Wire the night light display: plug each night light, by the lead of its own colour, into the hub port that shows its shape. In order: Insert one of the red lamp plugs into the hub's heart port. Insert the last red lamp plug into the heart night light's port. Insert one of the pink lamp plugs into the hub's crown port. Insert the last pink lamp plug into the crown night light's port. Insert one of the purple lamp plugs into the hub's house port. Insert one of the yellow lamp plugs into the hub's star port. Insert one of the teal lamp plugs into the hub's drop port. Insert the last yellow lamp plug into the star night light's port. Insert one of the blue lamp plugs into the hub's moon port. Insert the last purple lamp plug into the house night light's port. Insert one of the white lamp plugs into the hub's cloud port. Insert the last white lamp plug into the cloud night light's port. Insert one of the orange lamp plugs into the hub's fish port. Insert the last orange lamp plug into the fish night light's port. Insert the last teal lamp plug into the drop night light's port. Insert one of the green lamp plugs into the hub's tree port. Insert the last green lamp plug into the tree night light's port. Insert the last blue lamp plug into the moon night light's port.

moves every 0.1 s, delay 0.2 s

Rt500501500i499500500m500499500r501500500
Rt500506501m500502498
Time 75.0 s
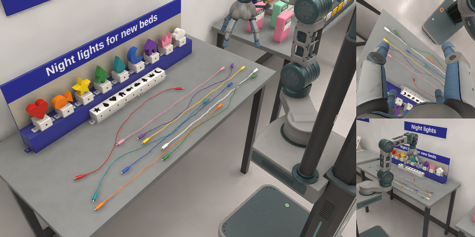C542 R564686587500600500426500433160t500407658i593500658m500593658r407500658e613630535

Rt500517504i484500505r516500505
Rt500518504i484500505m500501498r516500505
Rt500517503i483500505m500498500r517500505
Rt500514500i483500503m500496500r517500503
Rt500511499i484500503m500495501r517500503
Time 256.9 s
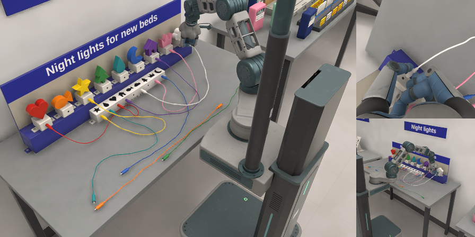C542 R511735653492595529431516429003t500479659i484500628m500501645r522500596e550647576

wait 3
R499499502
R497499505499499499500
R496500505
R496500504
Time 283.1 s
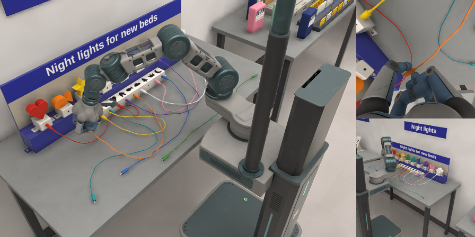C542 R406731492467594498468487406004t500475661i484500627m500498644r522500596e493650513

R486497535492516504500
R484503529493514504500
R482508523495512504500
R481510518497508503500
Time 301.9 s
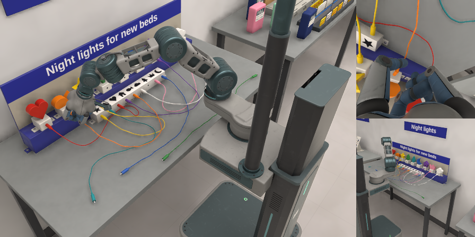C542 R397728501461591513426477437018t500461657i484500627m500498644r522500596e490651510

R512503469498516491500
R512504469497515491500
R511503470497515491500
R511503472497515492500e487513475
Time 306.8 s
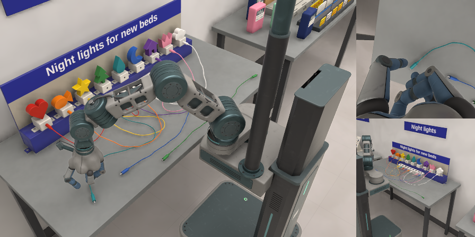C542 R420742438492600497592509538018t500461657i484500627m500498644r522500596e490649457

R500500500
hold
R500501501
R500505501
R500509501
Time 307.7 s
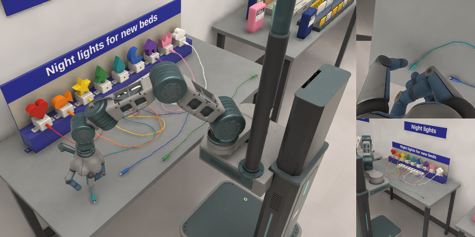C542 R420745438492600497592509538018t500461657i484500627m500498644r522500596e489650456

hold
R500500500500500500500
hold
hold
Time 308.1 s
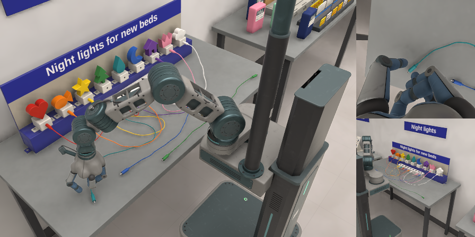C542 R420748439492600496592509538018t500461657i484500627m500498644r522500596e488651457

hold
R501502501498500501500
R503504502495500503500
R504507503491499505500
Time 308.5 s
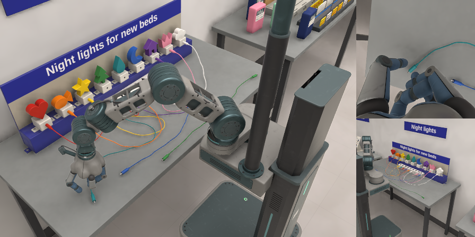C542 R420748438492600497592509538018t500461657i484500627m500498644r522500596e488651456

R505510503488498508500
R506513503485498509500
R507513502484497509500e505497518
R505513503484497509500
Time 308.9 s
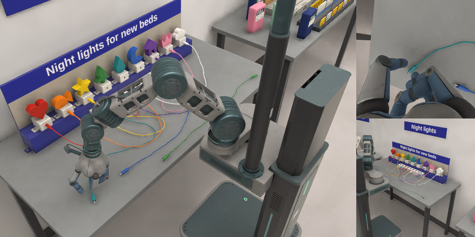C542 R421751439484598485590520538018t500461657i484500627m500498644r522500596e491648461

R504513502486497509500
R502513502489497507500
R502513502493498505500
R501511501
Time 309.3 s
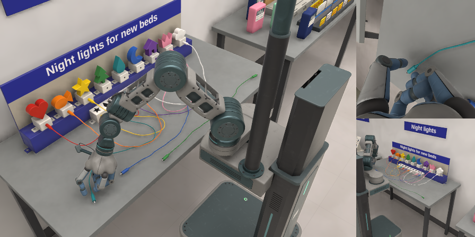C542 R423757439472589464585540535018t500461657i484500627m500498644r522500596e491648468

R501507501499500501500
R500504500
hold
R500500500
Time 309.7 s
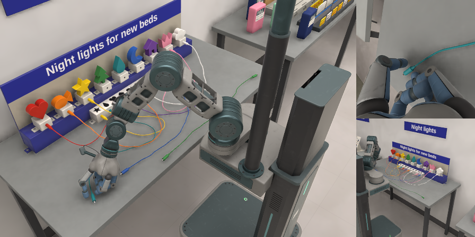C542 R424761439469585458582547534018t500461657i484500627m500498644r522500596e488651472

hold
Rt500511500
Rt500512501
Rt500513501
Rt500510500
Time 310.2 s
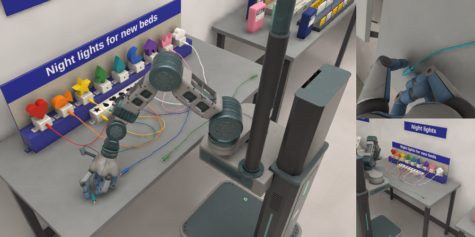C542 R424761439469585458582547534013t500466657i484500627m500498644r522500596e488651472

Rt500511499
Rt500513497
Rt500515495
Rt500517493
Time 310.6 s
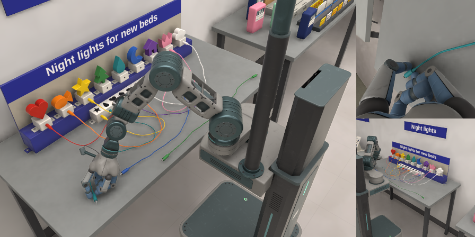C542 R423761439468585458582547534004t500475659i484500627m500498644r522500596e488651472

R501502500500500499500t500517491
Rt500515491
Rt500513492
Rt500512492
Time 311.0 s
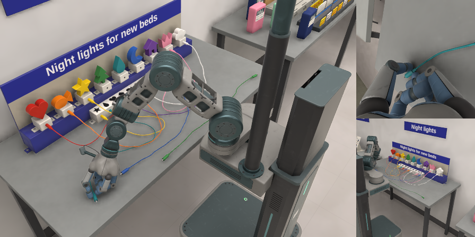C542 R423761439468585457581547533003t500478658i484500628m500500645r522500596e488651472

Rt500512492
hold
Rt500512494
Rt500512496e496499502
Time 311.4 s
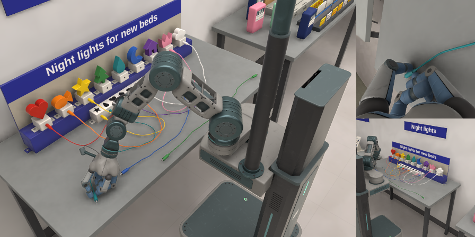C542 R424761439469585457582547534003t500478656i484500628m500500644r522500596e488651472

hold
R500497501e497495504
R501491501500499500500
R500484504500495499500
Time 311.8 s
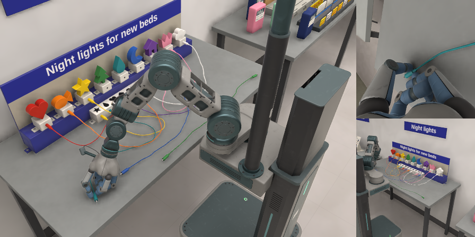C542 R424761439469585457582547534003t500478657i484500628m500500645r522500596e487650472

R501478508501490499500
R501478515501486498500
R502482521501483498500
R502486525501481498500
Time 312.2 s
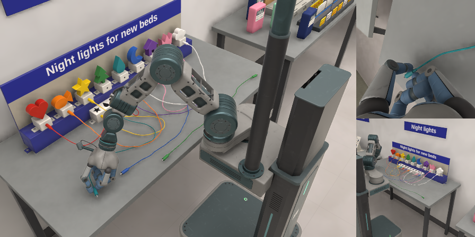C542 R424754442474586455578546542003t500478657i484500628m500500645r522500596e489647475

R502489526501480497500
R502492526501480497500
R503493526502481498500
R503494527502481499500
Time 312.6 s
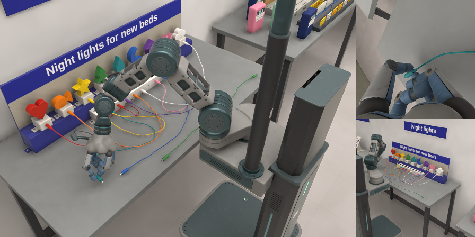C542 R426748452490587452565542563003t500478657i484500628m500500645r522500596e486646484

R503495527502481499500
R503496527502481498500
R503496526502481498500
R503496526502481499500
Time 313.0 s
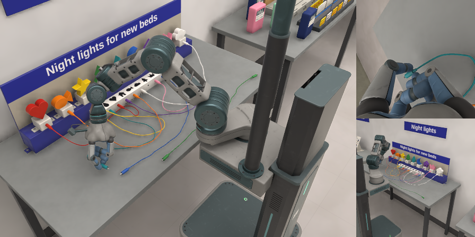C542 R428746464505589454545539580003t500478657i484500628m500500645r522500596e482648492

R503496526502481499500
R503495525503481499500
R503496525503481499500
R503496524502481500500
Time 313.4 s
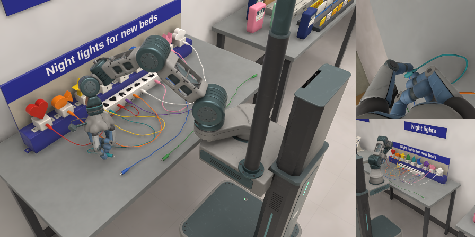C542 R430744475519590461521535591003t500478657i484500628m500500645r522500596e477652498

R503496525502481500500
R503495525503481500500
R503495525503481500500e501504496
R504496524503481501500e503500489
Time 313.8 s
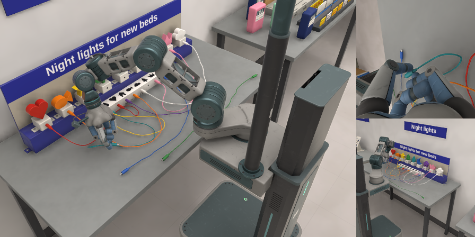C542 R432742486529591471494532594003t500478657i484500628m500500645r522500596e475654502

R504496523503481501500
R504495524503481501500
R503495524503481501500
R504495523503481501500
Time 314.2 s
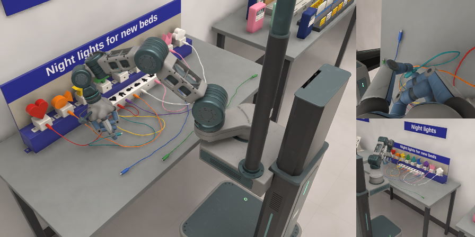C542 R434740497534592483467529590003t500478657i484500628m500500645r522500596e476654500

R504495524504481501500
R505495524504480502500
R505495524503480502500
R505495524503481502500
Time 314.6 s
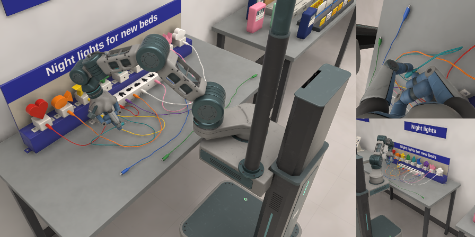C542 R436738508536593496443525578003t500478657i484500628m500500645r522500596e477650497

R505496525503481502500
R506496524503481502500
R506496524502481502500
R506496524502480502500
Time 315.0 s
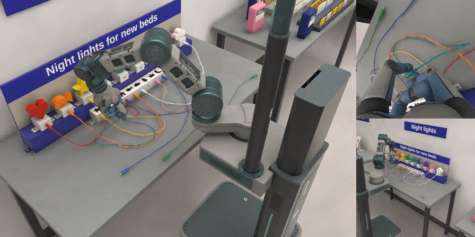C542 R438736518532594509422521559003t500478657i484500628m500500645r522500596e480646500

R506496524502480502500
R506495523501481502500
R506495523501481502500
R506495524501481503500
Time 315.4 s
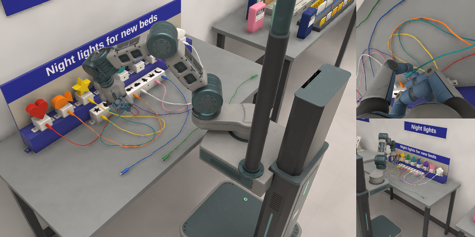C542 R441734529525595519408517534003t500478657i484500628m500500645r522500596e485642503

R506495524500481503500
R507496524500481502500
R507496524500481502500
R507495524500481503500
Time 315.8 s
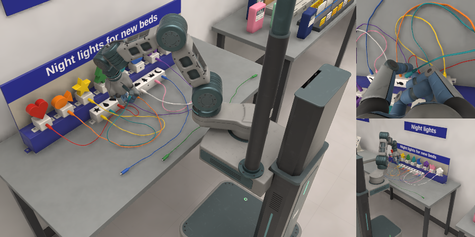C542 R443732539515596526401513507003t500478657i484500628m500500645r522500596e493637507

R507495524500482503500
R507496524499481502500
R507496524499481502500
R508496525499481503500
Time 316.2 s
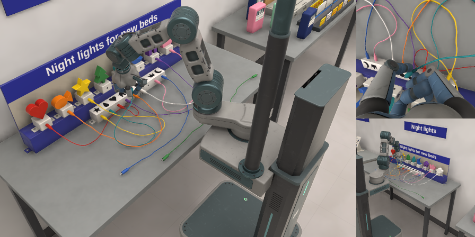C542 R446731550503596528403510478003t500478657i484500628m500500645r522500596e502634512

R508496525499481503500
R506499525499481502500
R504502525499482502500
R499505523498483502500
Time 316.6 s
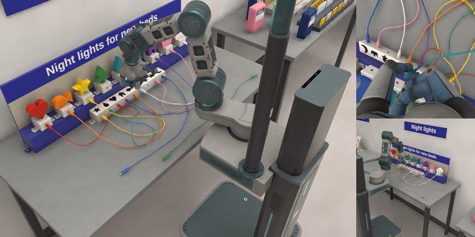C542 R449729560492596526413506451003t500478657i484500628m500500645r522500596e511632519

R493506520498483502500
R487508517499487501500
R484509515499491501500
R486508512
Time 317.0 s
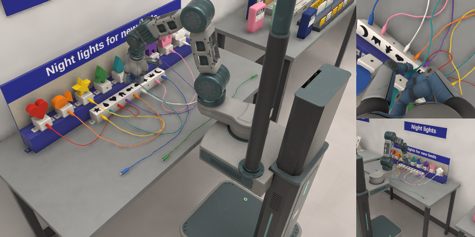C542 R448732570484596521428503431003t500478657i484500628m500500645r522500596e514632527

R492505509500499501500
R496502504
R498501501
hold
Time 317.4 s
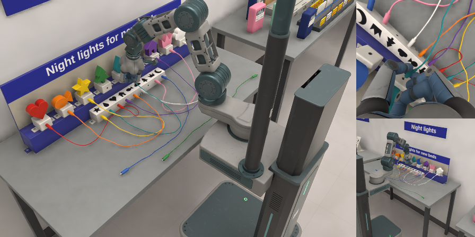C542 R443735574482596519432502427003t500478657i484500628m500500645r522500596e509634532

hold
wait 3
R498500501500498499500
R497500502500497499500
R497500503500498499500
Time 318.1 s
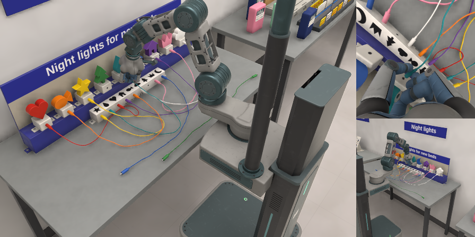C542 R443735575481596519432502427003t500478657i484500628m500500645r522500596e509634532

R497500503
R497500503
R497500503
R497500503
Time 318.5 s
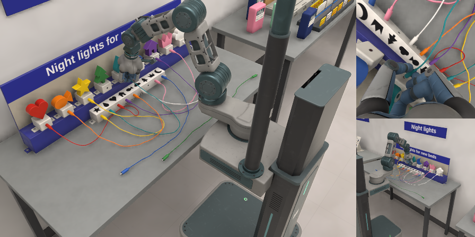C542 R441735576482597519434502425003t500478657i484500628m500500645r522500596e507635533

R496500503
R497499503
hold
hold
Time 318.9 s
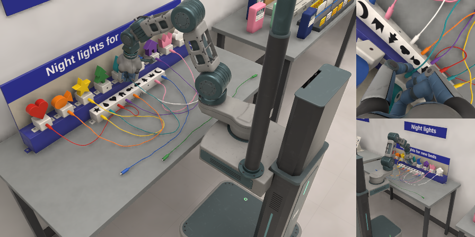C542 R440735576483597518434502425003t500478657i484500628m500500645r522500596e506636534

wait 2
R497500502
R496500503
R496500503
R496499503
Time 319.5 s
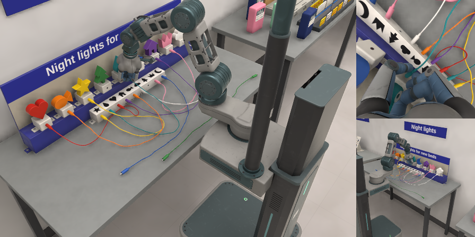C542 R440735577483597518434502425003t500478657i484500628m500500645r522500596e506636534

R496499503
R497500503
R497500503
hold
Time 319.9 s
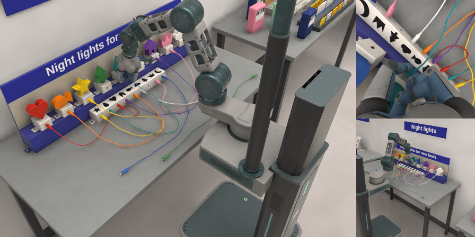C542 R440735577483597518434503425003t500478657i484500628m500500645r522500596e505636535

hold
R498499501
R499499499
hold
hold
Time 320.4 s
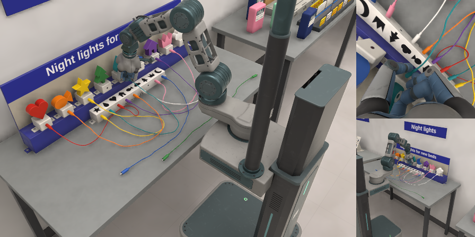C542 R440735577483597518434503425003t500478657i484500628m500500645r522500596e505636535

Rt500487500m500490494
Rt500491497m500489491
Rt500491497
Rt500488499
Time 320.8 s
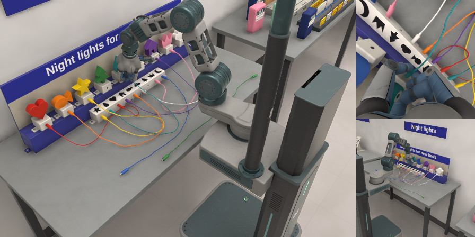C542 R439735577482597519434502425004t500477657i484500628m500500645r522500596e505636534

Rt500490502
R501500500t500494503
hold
hold
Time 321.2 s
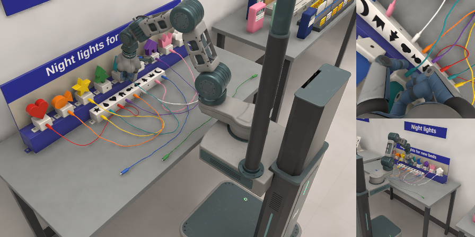C542 R439735577482597519434502425017t500462655i484500627m500498644r522500596e505636534

hold
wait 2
R502496497
R505492494
R513486490500503499500
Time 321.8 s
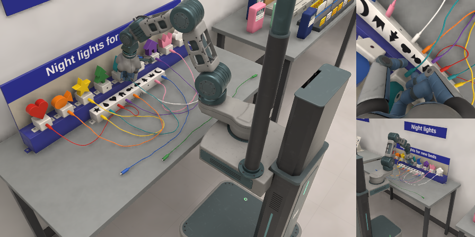C542 R439735577482597519434502425018t500461657i484500627m500498644r522500596e506636534

R523484491501506498500
R535488500502511498500
R544496510502515497500
R548501516502517496500
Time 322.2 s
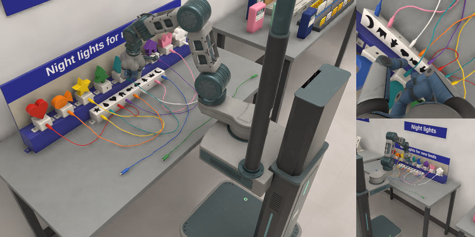C542 R447729574485597521430504429018t500461657i484500627m500498644r522500596e511633530

R547504517501518495500
R547506517501518495500
R547507518502518495500
R547507518501518495500
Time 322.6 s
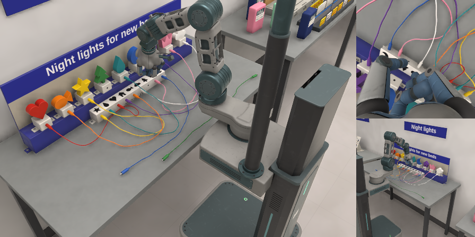C542 R467729580496597526414510449018t500461657i484500627m500498644r522500596e520631528

R547508518501517494500e504500503
R547509519500517494500e502500505
R547508518500518495500
R548508518500518495500
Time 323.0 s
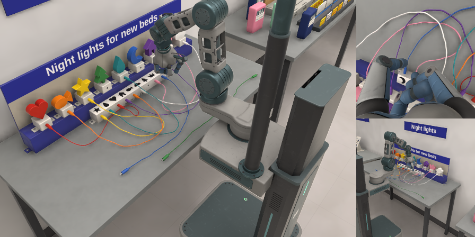C542 R489733587510596526405517473018t500461657i484500627m500498644r522500596e524630528

R548508518500517495500
R547508518500517495500
R548508519499518495500
R548509519499518495500
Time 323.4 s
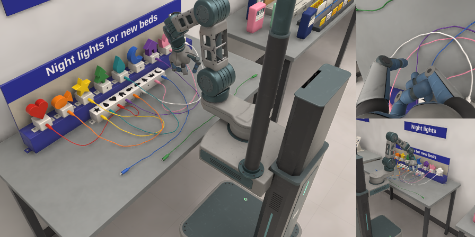C542 R510736594523595521403523499018t500461657i484500627m500498644r522500596e526631533

R548508519499518495500
R548508519498517495500
R549508519498517496500
R548508519498517496500
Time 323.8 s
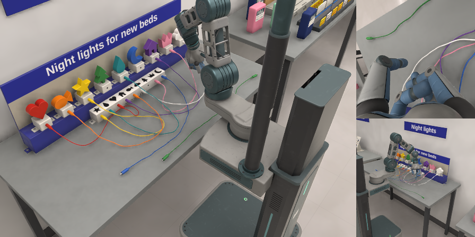C542 R531740601534593511408530524018t500461657i484500627m500498644r522500596e528632543

R549508519498518496500
R549509519498518496500
R549509519497517496500
R549508519497517497500
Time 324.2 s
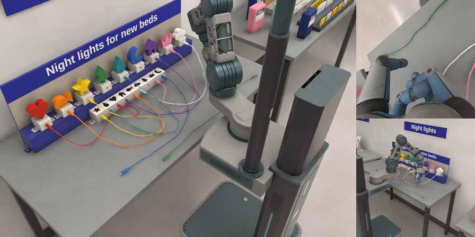C542 R553744609540592498419537546018t500461657i484500627m500498644r522500596e533635557

R549508518497517497500
R545507517497516497500
R539507515498514497500
R532505512498511498500
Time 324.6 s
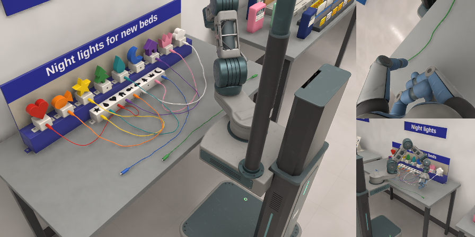C542 R574747616542589482435543563018t500461657i484500627m500498644r522500596e542642573

R525504509499508499500
R517503506499505499500
R510502503
hold
